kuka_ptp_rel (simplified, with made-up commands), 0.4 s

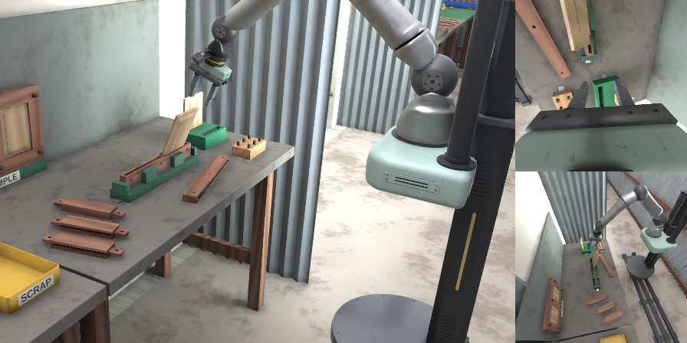R joints -7 42 -1 89 -2 30 98, 692 56 202, 34 0 -94, 94 0 34, 48. Torso joints 479. Base. Camera -182 1504 690, 39 -83 -39, -89 -44 6

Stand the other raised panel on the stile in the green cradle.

PTP_REL {A1 9.84, A2 9.61, A3 3.62, A4 -16.71, A5 0.53, A6 7.36, A7 -8.61}
